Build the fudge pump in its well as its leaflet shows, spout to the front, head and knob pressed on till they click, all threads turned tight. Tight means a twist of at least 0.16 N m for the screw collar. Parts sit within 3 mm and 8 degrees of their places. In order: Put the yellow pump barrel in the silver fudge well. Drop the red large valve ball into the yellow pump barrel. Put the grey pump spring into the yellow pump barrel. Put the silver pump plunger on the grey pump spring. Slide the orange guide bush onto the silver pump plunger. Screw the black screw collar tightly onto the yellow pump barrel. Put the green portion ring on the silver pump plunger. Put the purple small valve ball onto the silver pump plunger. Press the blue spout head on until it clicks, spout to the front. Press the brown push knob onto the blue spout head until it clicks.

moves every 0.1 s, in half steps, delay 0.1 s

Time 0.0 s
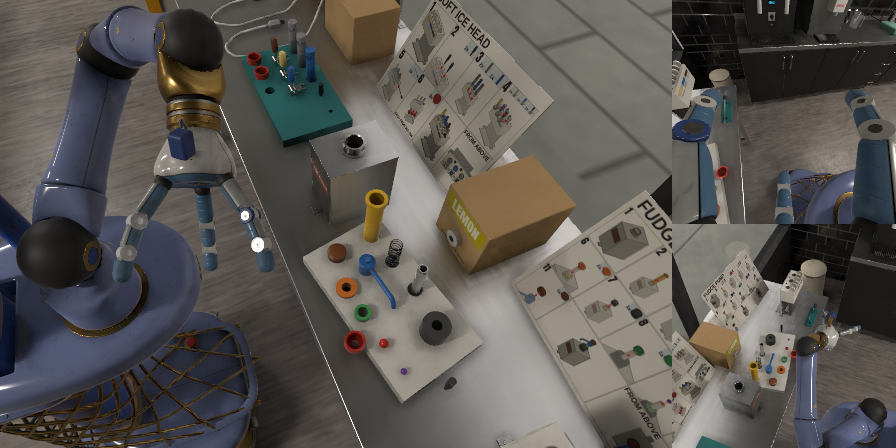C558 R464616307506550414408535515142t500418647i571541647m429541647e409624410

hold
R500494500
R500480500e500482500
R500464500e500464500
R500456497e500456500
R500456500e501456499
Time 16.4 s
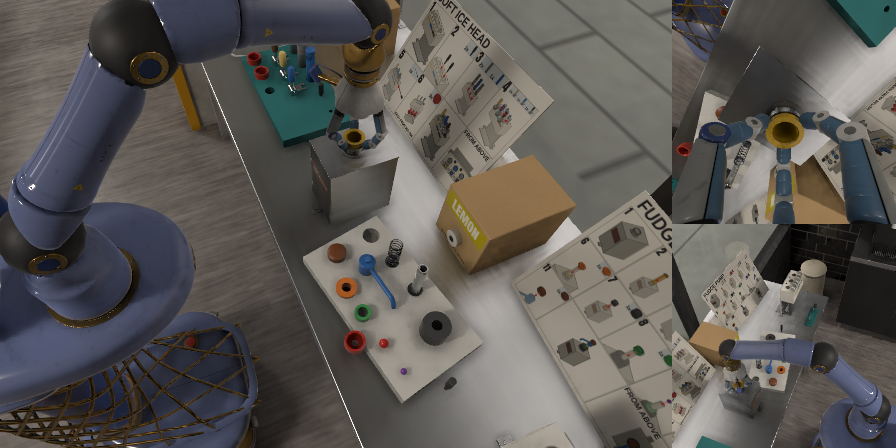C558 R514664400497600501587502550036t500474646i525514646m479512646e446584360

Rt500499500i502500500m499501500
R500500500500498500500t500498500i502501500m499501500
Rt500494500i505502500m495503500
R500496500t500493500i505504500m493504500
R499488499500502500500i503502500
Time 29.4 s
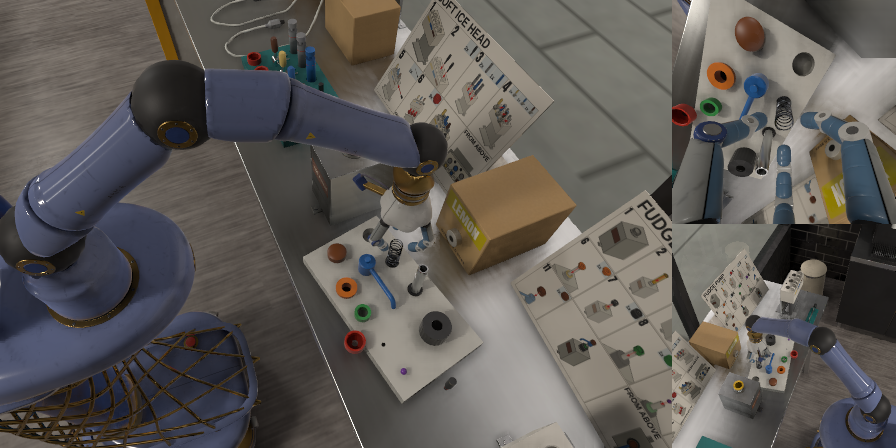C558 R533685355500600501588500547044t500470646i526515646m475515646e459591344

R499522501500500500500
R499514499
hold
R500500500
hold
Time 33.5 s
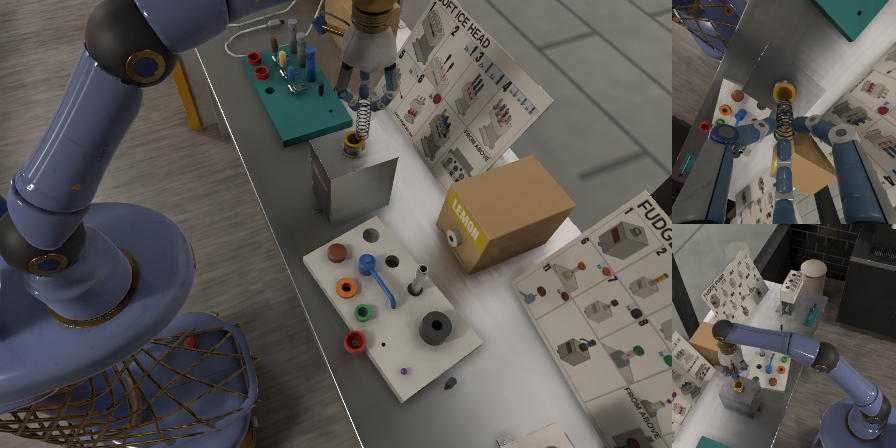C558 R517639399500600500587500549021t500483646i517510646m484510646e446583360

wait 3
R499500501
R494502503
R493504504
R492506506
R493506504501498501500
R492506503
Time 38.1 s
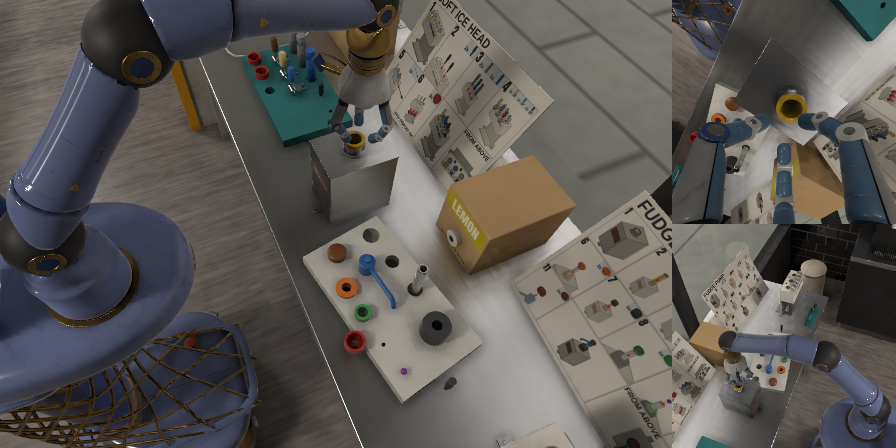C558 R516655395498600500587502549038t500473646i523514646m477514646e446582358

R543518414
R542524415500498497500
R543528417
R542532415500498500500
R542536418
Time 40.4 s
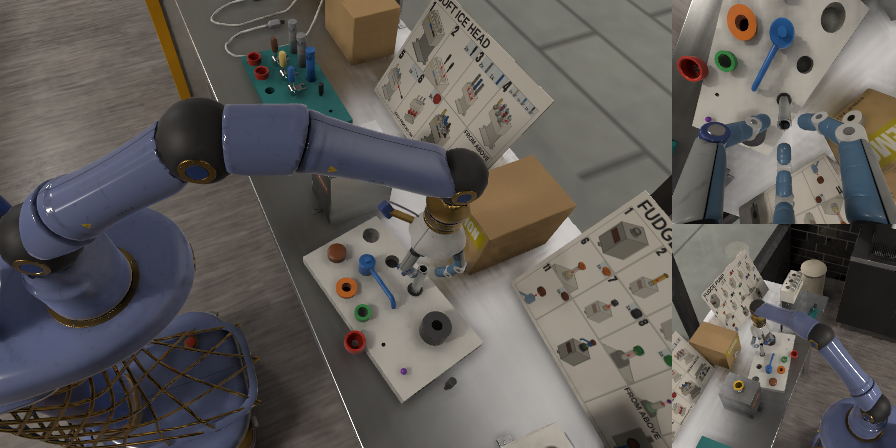C558 R544681339500600500584500554035t500475646i522513646m478513646e465598337

R500534500t500498501
R500522500
R500508500500500500500
hold
hold
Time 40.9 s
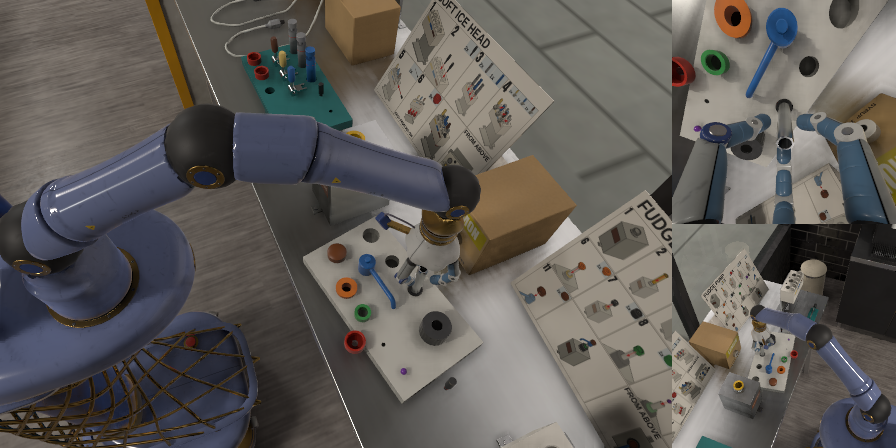C558 R544689339500600500584500554035t500474647i522512646m478512646e467600337

Rt500506500i497498501m504498501
hold
Rt500506500i496498500m504498500
Rt500506500i495497500m505497500
Rt500506500i495497500m505497500
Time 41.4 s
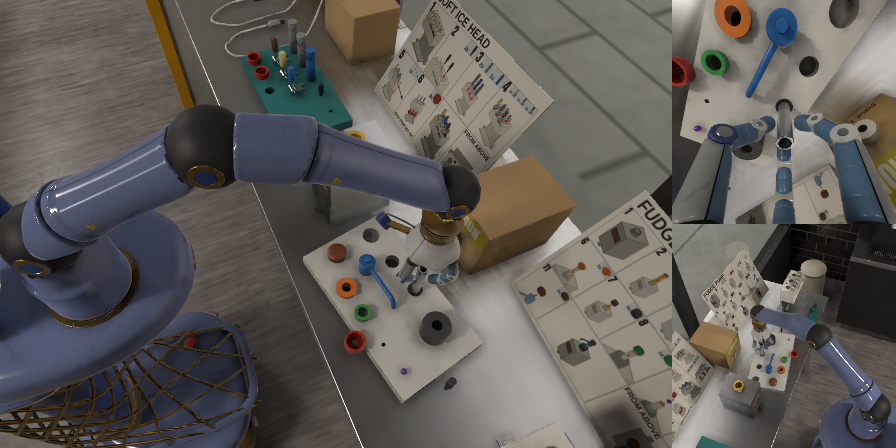C558 R544689339500600500584500554027t500480647i519511647m481511647e467600337

Rt500506500i495497500m505497500
Rt500506500i495497500m505497500
Rt500501499i498499499m502499499
Rt500505497i492496496m508496496
Rt500510494i486492492m514492492
Rt500514493i483490490m517490490
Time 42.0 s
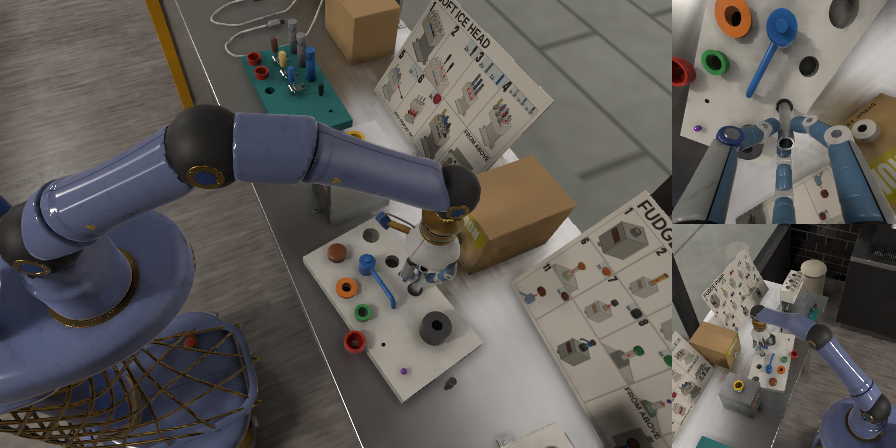C558 R544689339500600500584500554016t500486647i515508647m486508647e467600337

hold
R500492500
R500482500
R499466501
R497452503
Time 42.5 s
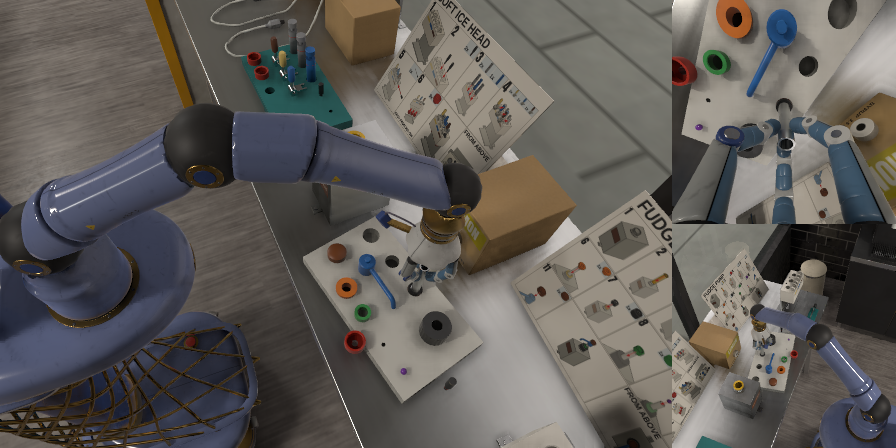C558 R544687339500600500584500554014t500487646i514508647m487508647e466599337

R493438513501502501500
R487426529
R480420547500502500500
R475422559
R471428563
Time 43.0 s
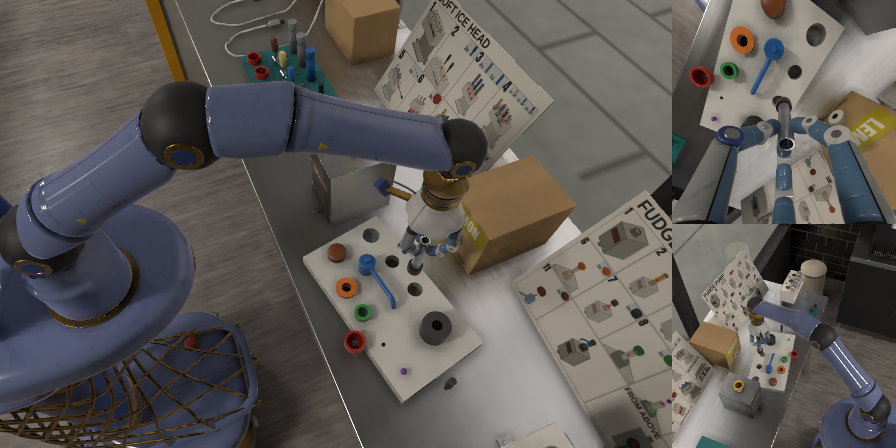C558 R541669346500600500585500552014t500487646i514508647m487508647e461592339

R469434567499502501500
R467438573
R464440576501502501500
R464444576501502501500
R464448579501502501500
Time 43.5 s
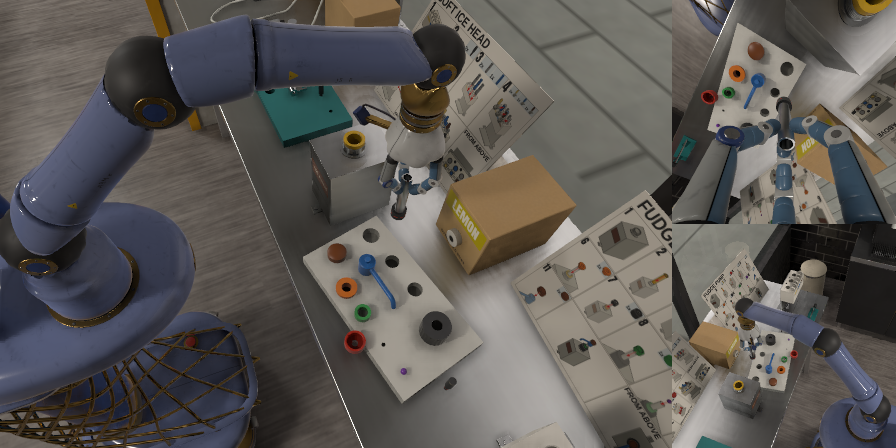C558 R533652363500600500586500551013t500487646i514508647m487508647e453585347

R464454582
R463458583500502500500
R463466583
R464480579501502501500
R471490563
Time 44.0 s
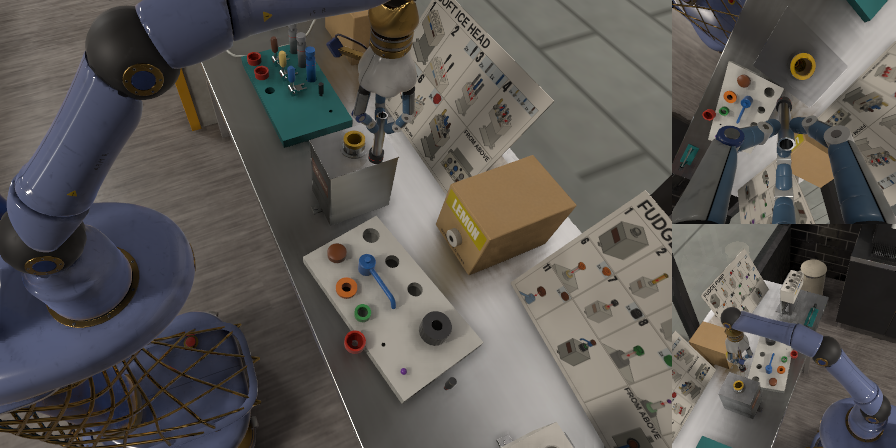C558 R523639386501600500587500550013t500487646i514508647m487508647e447583356

R480498542
R491502521
hold
R499500501
hold
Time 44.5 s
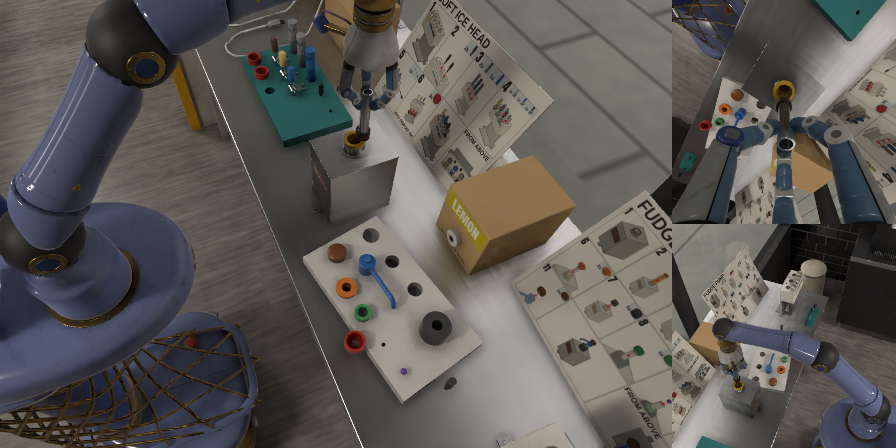C558 R517638398500600500587500549013t500487646i514508647m487508647e446583360

R500498500
hold
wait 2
R497500500
R494502503
R492504503
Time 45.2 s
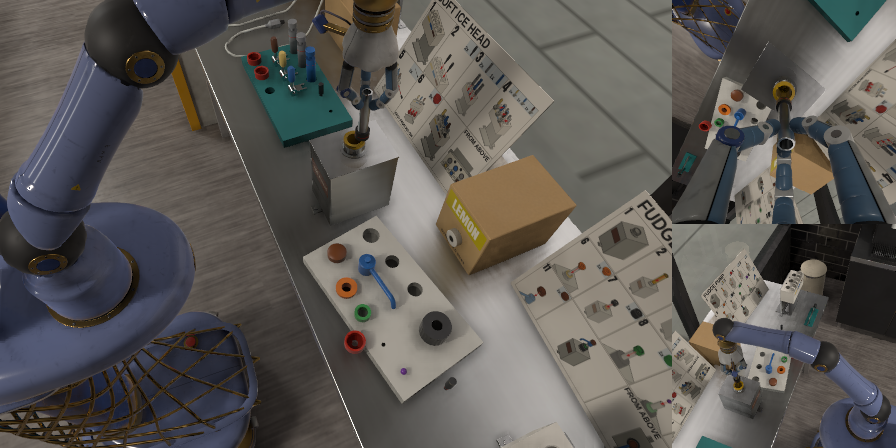C558 R517638398500600501587500549013t500487646i514508647m487508647e446583360

R490506505
R492506503
R492506503501500499500
R492506503
R492504503
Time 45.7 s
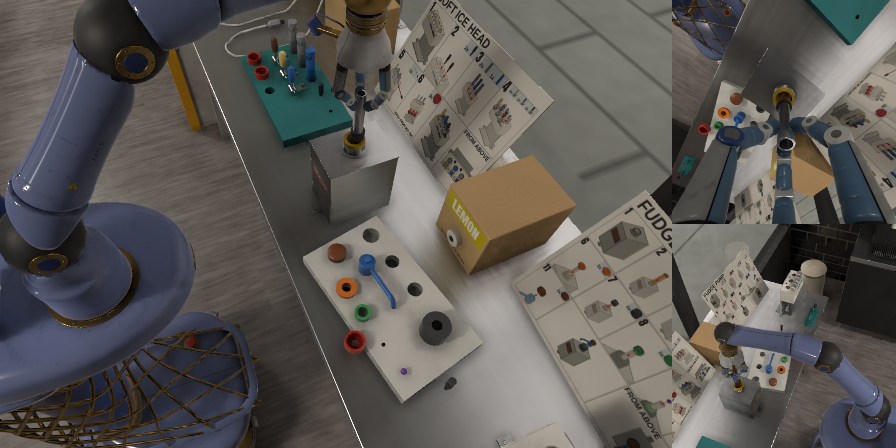C558 R514640400501600501587499549013t500487646i514508647m487508647e444581359

R494506503
R496510502
R499510501
R500508500
R500508500
